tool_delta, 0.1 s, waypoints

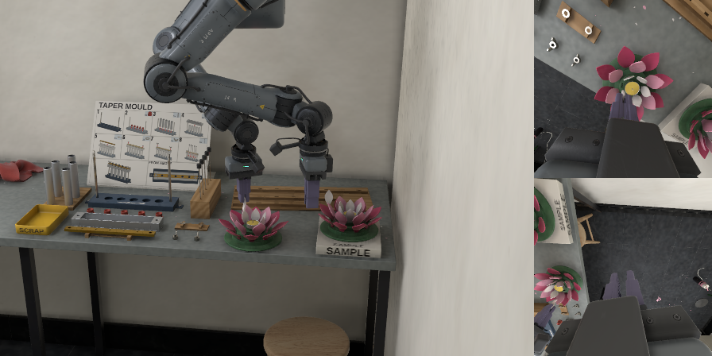R 114 656 1571, 0 100 0, 12 0 -99, 15. L -59 760 1849, 0 99 11, 95 -3 31, 4. Base. Camera 898, 0 36 93, 100 -1 0

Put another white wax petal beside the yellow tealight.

R500498500500500500500 L500500505500500500496 B501500500
